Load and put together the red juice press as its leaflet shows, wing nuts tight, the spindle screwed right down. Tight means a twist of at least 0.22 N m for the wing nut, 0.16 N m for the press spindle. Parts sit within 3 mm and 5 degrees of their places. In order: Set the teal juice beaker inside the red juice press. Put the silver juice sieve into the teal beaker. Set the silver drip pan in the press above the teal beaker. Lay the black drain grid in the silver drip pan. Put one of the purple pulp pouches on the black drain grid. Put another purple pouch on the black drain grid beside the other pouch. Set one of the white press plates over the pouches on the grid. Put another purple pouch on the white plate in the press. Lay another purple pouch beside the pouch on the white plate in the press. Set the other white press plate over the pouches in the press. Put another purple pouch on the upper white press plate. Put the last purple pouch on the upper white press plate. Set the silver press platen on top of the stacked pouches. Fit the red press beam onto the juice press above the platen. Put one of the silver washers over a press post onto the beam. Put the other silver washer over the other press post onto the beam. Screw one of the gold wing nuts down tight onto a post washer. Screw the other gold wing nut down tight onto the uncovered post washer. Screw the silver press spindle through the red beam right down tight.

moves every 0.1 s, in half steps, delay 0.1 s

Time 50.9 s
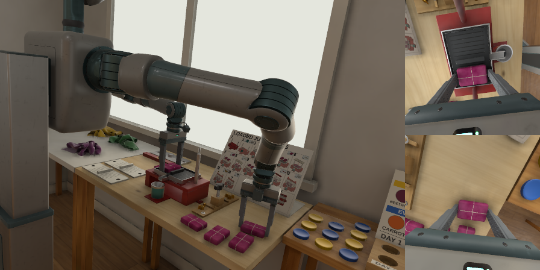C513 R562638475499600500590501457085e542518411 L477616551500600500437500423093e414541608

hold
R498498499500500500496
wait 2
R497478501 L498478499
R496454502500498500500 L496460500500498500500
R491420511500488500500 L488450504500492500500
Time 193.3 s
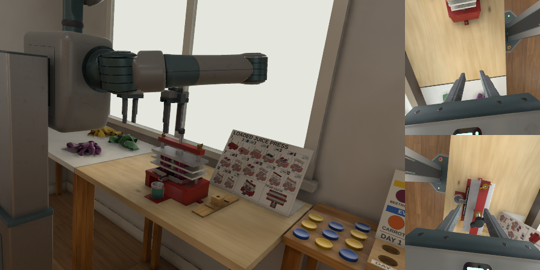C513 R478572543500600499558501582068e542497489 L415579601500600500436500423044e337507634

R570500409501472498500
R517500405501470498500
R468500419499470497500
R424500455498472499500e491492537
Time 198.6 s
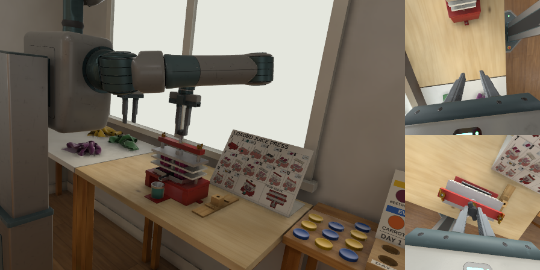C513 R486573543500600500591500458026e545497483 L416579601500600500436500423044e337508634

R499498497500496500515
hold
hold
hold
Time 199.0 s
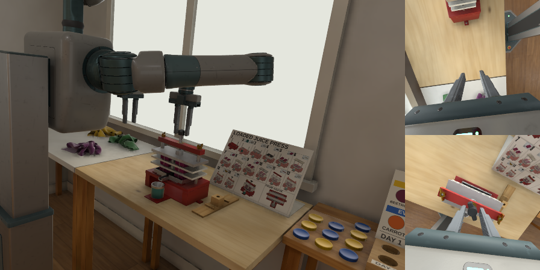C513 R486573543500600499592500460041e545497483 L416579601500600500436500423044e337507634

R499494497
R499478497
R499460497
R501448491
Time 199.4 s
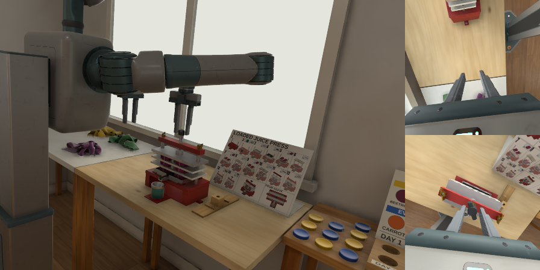C513 R486572543500600499592500460041e544497483 L416579601500600500436500423044e337508634

R501444479
R502438454
R505434428
R508436404e513466411
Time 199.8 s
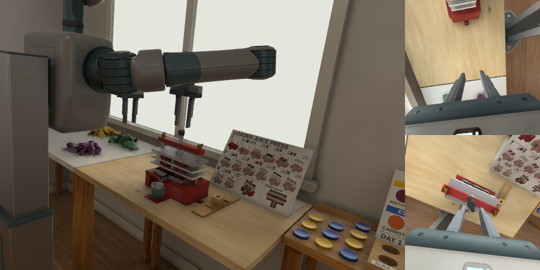C513 R486562539500600500592500460041e545492479 L415579601500600500436500423044e337507634

R509444390e512470397
R509462398
R508478418
R506490449
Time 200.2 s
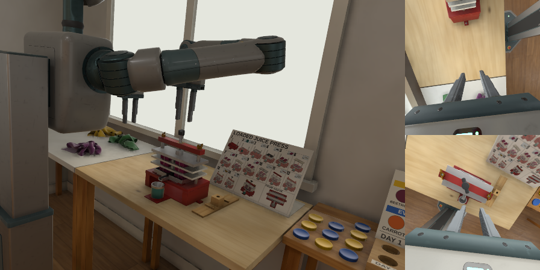C513 R488554523500600500592500460041e546487464 L415579600500600500436500423044e337508634

hold
hold
hold
hold
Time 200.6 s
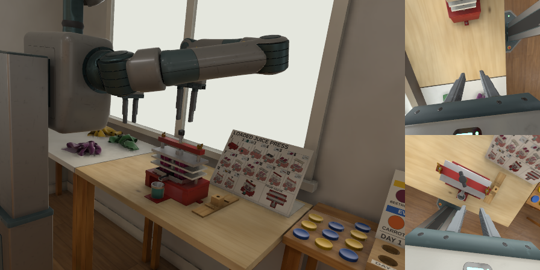C513 R488553519500600500592500460041e547487457 L416579601500600500436500423044e337508634

hold
hold
hold
hold
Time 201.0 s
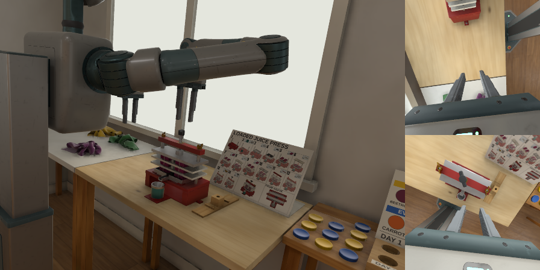C513 R488553519500600499592500460041e547487458 L416579600500600500436500423044e337508634

hold
hold
hold
hold
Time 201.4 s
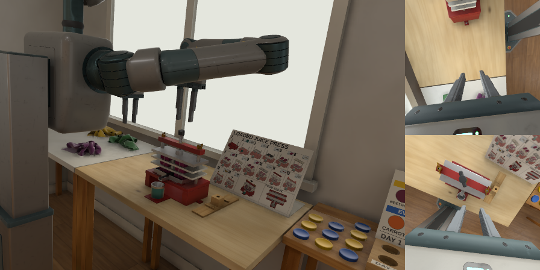C513 R488553519500600499592500460041e547487458 L416579601500600500436500423044e337508634

hold
hold
hold
hold
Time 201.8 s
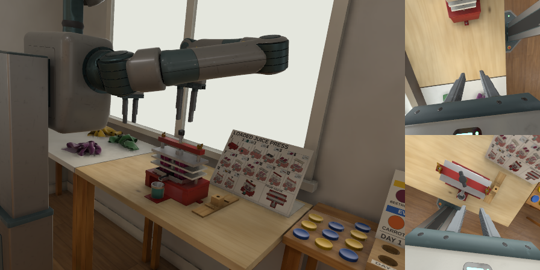C513 R488553519500600499592500460041e547487458 L416579601500600500436500423044e337508634

done
